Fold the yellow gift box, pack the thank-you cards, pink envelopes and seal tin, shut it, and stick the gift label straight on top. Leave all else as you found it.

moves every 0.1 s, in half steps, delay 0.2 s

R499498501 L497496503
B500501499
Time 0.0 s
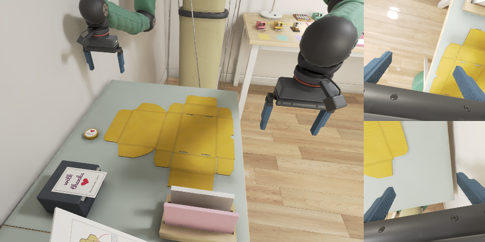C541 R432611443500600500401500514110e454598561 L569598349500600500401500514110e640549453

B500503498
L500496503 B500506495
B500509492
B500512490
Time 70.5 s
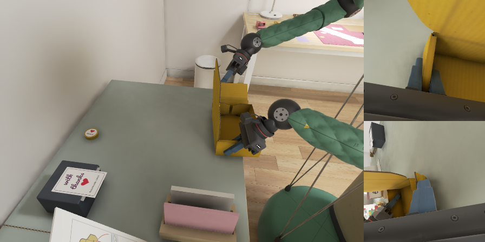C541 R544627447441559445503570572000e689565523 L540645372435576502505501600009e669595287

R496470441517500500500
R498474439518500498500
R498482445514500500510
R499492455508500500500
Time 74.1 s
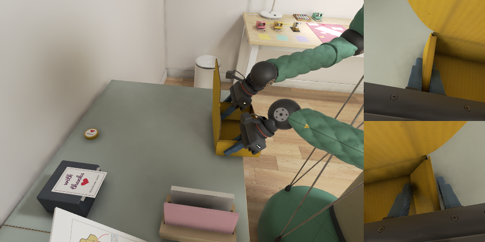C541 R543645422444583503504499600045e684591479 L540645372435576502505501600009e669595287

R500498500501500499492
hold
hold
hold
R501498501500500500496
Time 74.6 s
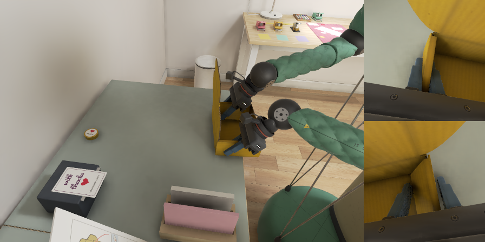C541 R543645422444583504504498600038e684591479 L540645372435576502505501600009e669595287

R501498507
R502498513501500501490
R502498516501500501487
R502500513
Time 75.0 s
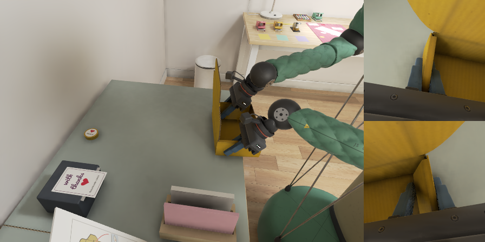C541 R543645422444583503504499600034e684591480 L540645372435576502505501600009e669595287

R502500510
R500500508503502500490
R501500507503502500490
R500502503506500500491
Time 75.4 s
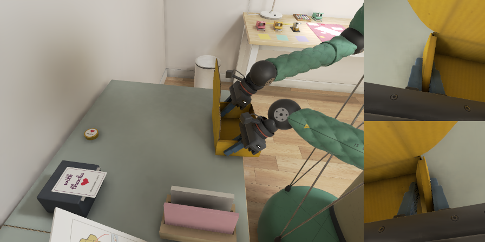C541 R543645424444583502504500600023e684590481 L540645372435576502505501600009e669595287

R500502503506500500500
hold
hold
R501502499503500500495
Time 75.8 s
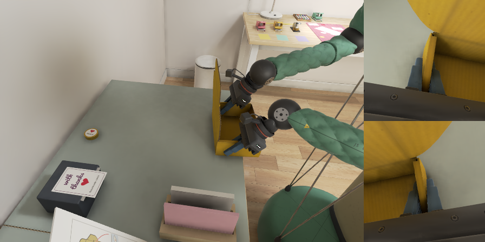C541 R543644425444583503504500600010e685590481 L540645372435576502505501600009e669595287

R501502499503500500495
hold
hold
hold
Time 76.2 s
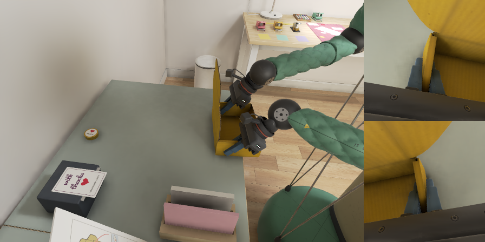C541 R543644425444583503504499600009e685590481 L540645372435576502505501600009e669595287

hold
R501502496500500506504
R501502496502500513508
R501502496502500518500
R504502496502500518500
R506510497
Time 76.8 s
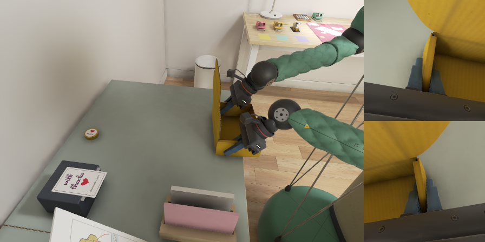C541 R542644425440580504504499600009e686590481 L540645372435576502505501600009e669595287

R507516496501498507500
R506518494 L501510499
hold
R504512496
